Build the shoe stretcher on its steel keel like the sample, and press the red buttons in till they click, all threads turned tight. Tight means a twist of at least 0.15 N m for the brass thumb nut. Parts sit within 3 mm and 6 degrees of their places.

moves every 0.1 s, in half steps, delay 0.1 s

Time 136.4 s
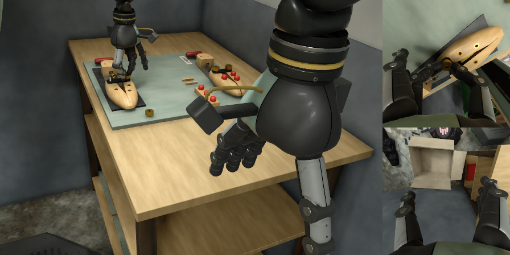C532 R524563314500600501459499591126t500425645i523574647m500574647r477574647e455466290 L459600480500600498465498406014t500518644i523421645m500486645r477414642e427486531

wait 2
L499498498t500480491i500501500m500529484r500498499
Lt500495498i500501500m500508497r500499500
Lt500501500i500499500m500500501
L499496498i500499500m500499500r500501500
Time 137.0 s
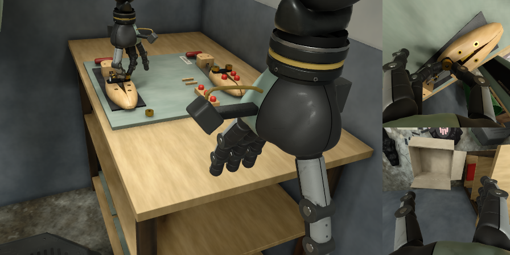C532 R524563314500600501459499591126t500425645i523574647m500574647r477574647e455466290 L459599480499600497461497408017t500519644i523422645m500485645r477413642e427486531

L499482498
L500466494501496502500t500499499m500499499
L509464477501472502500t500502500i500499499m500496500r500496497e504482489
L520472459503446500500t500508501i500489494m500490501r500490494
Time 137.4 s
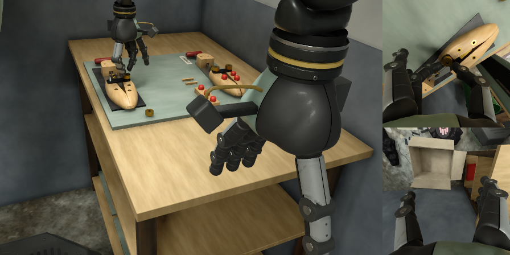C532 R524563314500600501459500591126t500425645i523574647m500574647r477574647e455466290 L459594480499600498465498407018t500520644i523420645m500484645r477419645e425483531

L527488445503426500500t500512501i500484490m500487501r500485490
L529504439501414502500t500514501i500484489m500486501r500488492
L532510439501408502500t500510500i500489492r500488491
L532510439501406502500i500492494m500494500e543530461
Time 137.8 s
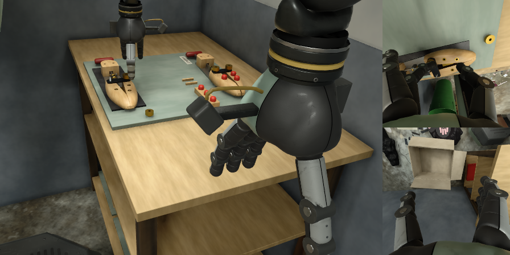C532 R525563314500600501459499591126t500425645i523574647m500574647r477574647e455466290 L466592469499600499521499402044t500532645i523405635m500470647r477407637e433483524

L531510437503408500500i500495496r500493494
L531510437503410500500t500501500r500496496
L531510437504408502500i500499499r500497497
L530510440503410500500r500496497
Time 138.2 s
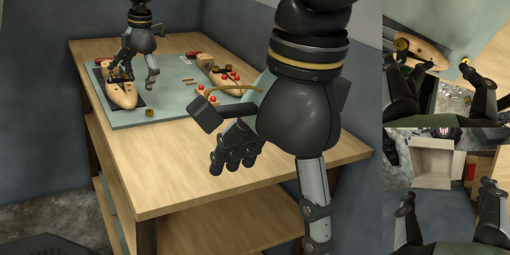C532 R524563314500600501459499591126t500425645i523574647m500574647r477574647e455466290 L473594456497600499579502438052t500536645i523399631m500466647r477400632e443489513

L527512443503418500500i500498498
L524516451503428500500r500497497
L514518467503452500500r500499499
L506520479502472499500
